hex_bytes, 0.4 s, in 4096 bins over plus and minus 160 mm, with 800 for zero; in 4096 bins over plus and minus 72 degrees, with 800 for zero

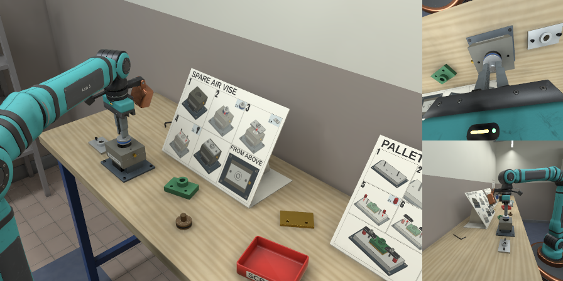R -296 665 1161, -1 100 0, -65 -1 76, 15. Camera 1678, -1 52 85, 100 3 0

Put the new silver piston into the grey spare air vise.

80880A86A80C7F7800FFF
